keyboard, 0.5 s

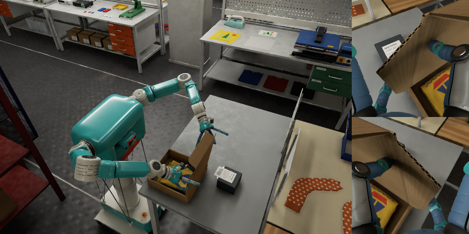R 45 1062 739, 82 55 12, -34 65 -68, 71, tips 0 -41 124, 96 0 108, 0 43 123, -92 0 112. L 180 1065 983, 34 56 -76, -39 -65 -65, 71, tips 0 41 123, 96 0 109, 0 -43 123, -96 0 108. Base. Camera 2131, -2 66 75, 100 3 0

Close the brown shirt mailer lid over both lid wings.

R> a2 w8 i2 e7 j3 x3 middle 0 -2 -1 L> a8 f1 s2 i2 q7 j3 x1 middle 0 1 0
